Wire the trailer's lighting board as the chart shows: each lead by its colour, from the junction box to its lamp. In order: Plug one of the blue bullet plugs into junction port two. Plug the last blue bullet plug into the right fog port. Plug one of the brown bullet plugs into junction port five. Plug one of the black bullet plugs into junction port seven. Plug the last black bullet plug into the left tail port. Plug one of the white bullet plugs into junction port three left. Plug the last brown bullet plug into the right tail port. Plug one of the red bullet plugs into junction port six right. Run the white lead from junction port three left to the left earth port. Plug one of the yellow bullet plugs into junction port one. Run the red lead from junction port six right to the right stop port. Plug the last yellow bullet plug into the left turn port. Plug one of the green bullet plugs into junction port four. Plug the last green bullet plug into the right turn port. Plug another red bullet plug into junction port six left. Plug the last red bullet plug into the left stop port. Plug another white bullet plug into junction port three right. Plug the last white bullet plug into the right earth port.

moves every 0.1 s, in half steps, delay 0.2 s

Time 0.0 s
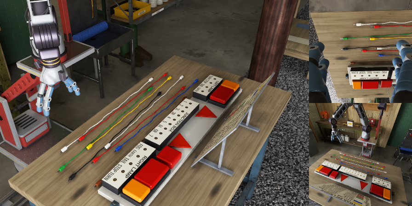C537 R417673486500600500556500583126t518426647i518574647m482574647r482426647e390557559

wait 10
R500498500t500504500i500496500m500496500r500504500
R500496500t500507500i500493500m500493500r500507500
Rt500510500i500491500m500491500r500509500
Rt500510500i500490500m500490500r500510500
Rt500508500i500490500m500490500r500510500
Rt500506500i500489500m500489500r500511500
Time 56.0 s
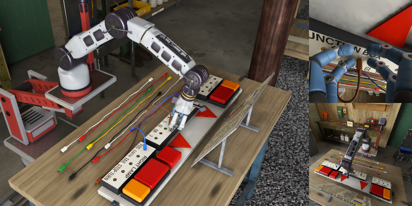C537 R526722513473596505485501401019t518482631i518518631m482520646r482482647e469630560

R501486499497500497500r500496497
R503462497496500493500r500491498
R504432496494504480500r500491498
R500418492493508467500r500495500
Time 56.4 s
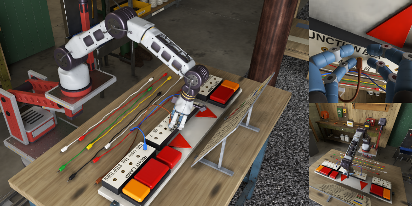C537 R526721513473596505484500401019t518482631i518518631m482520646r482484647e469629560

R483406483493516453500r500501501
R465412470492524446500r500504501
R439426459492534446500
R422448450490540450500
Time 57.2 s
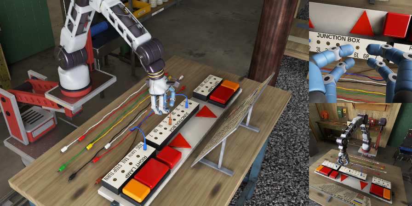C537 R512694502529595492455506411019t518482631i518518631m482520646r482480646e434600570

R401502446480554472500
R400506447479556476500
R400510447476558481500
R398514446473558484500
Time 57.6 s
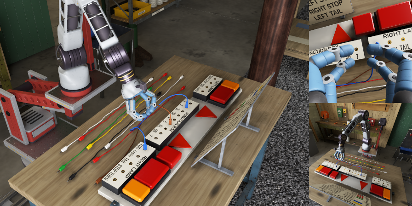C537 R493693489544584468428512432019t518482631i518518631m482520646r482480646e420594577

R394516444472560486500
R390520443469560486500
R387526440468560490500
R389532439466560494500
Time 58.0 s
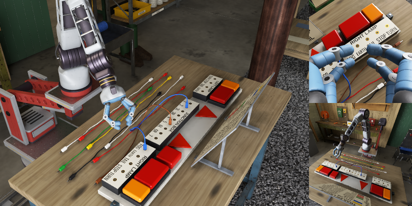C537 R472694477535571438408514464019t518482631i518518631m482520646r482480646e414592580

R390534440465562501500
R396540440466562508500
R404548440466562517500
R415560446470558524500
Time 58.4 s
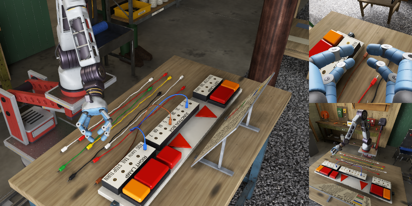C537 R448699464507552415401516502019t518482631i518518631m482520646r482480646e417595572

R444572460476550527500
R470576476483538525500
R493568487493522518500
R500546494499508510500
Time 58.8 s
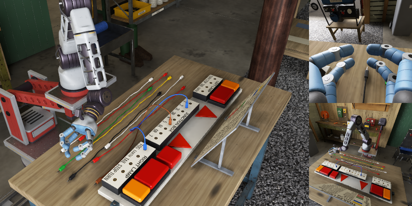C537 R429710454466532412408507538019t518482631i518518631m482520646r482480646e428608551

R504522499
hold
hold
R501502499
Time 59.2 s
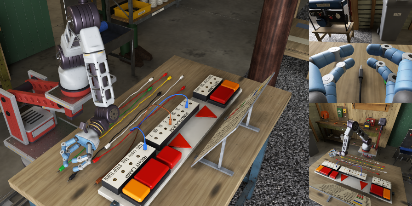C537 R427720452455526415412500547019t518482631i518518631m482520646r482480646e435619542

hold
hold
R504522501500508500500
R507544504500514500500
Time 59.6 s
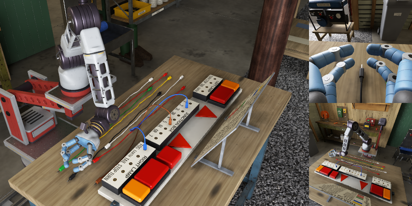C537 R427720452455526415412500547019t518482631i518518631m482520646r482480646e436619541

R507552504
R500540503500504500500
R500532500
R500522500
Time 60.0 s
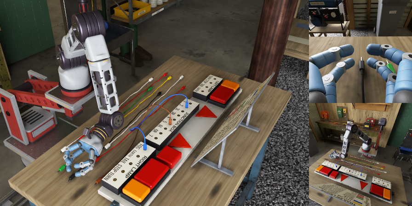C537 R428728453450526418415500552019t518482631i518518631m482520646r482480646e440625538

R500510500
hold
R500500500
hold
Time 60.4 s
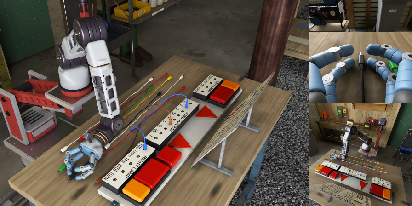C537 R428732453449526418415500552019t518482631i518518631m482520646r482480646e441628535

Rm500491500r500509500
Rm500480492r500520492
Rm500480492r500520492
Rm500481491r500519491
Rm500481490r500519490
hold
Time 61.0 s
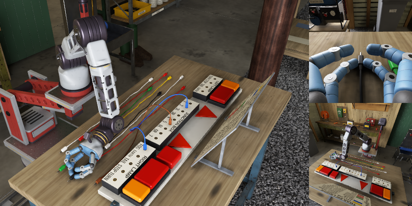C537 R428732453449526418415500552019t518482631i518518631m482512644r482489644e441628535

hold
hold
hold
hold
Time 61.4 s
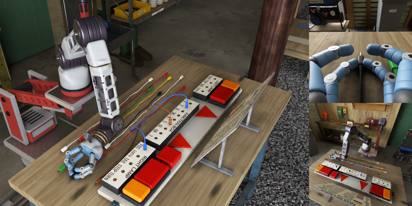C537 R428732453449526418415500552020t518482631i518518631m482511644r482489644e441628535

R499480501499498496500
R497458500500494489500
R493432501503486477500
R493418501507478465500
R503400509510470456500
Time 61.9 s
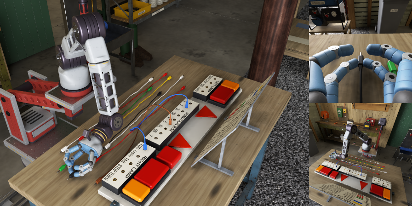C537 R428728453452527417414503551020t518482631i518518631m482511644r482489644e439624538

R521396516514462455500
R547402527519456459500
R569418536526454466500
R592440542530452476500
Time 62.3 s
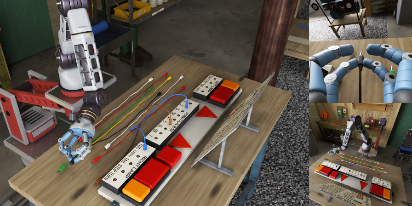C537 R430709454479543412409525534020t518482631i518518631m482511644r482489644e422603556

R602454543533450487500
R609468542535450496500
R611472542537450500500
R616480540537448503500
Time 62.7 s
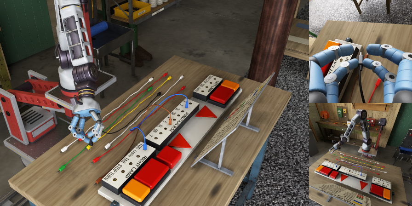C537 R447697463515560421407536510020t518482631i518518631m482511644r482489644e412593575

R616482540535448507500
R617488539532450513500
R617492539532450519500
R616500540530454527500
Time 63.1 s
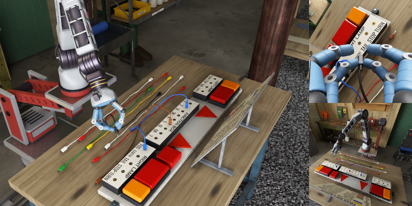C537 R470692473536577448407534486020t518482631i518518631m482511644r482489644e414593577

R613506540528458534500
R609518542524462541500
R599532537521466544500
R572550527517476537500
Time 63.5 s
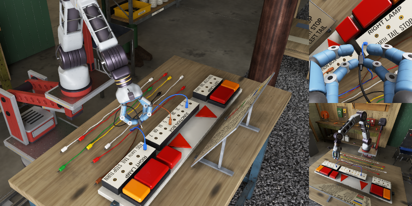C537 R492692482532592477410522462020t518482631i518518631m482511644r482489644e425598569

R542560514513488527500
R517552506508496514500
R506536503506498506500
R500518500
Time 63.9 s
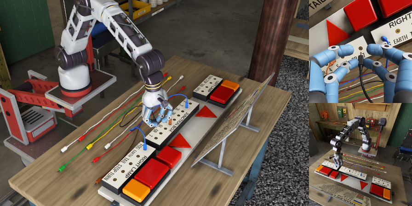C537 R507701488509599492414504449020t518482631i518518631m482511644r482489644e441609560

R500508500501500501500
hold
hold
hold
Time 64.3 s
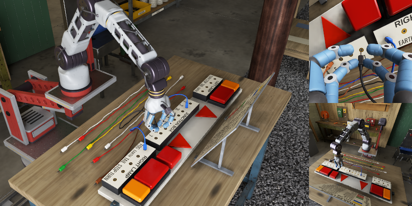C537 R508706489506600495415503448020t518482631i518518631m482511644r482489644e444611558

R500502500
R501518501497500500500
R501536504494500503500
R501540504
R499532501
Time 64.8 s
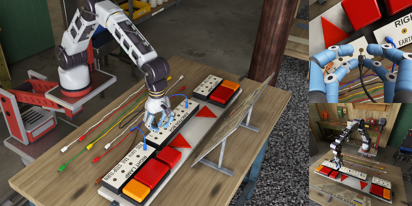C537 R508707489506600494415502448020t518482631i518518631m482511644r482489644e444611557

R499526499
R500526500
R501526501
R500528503
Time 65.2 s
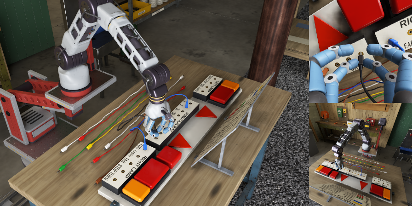C537 R508714489505600492415500448020t518482631i518518631m482511644r482489644e446613557

R499534501
R500534500
R499514501
hold
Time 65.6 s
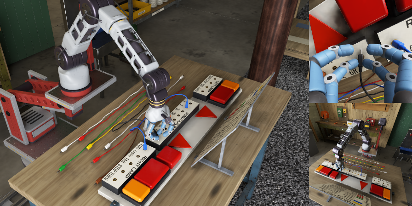C537 R508720489505600492415500448020t518482631i518518631m482511643r482488644e447614556

R500496500
R501494499
R500494500
hold
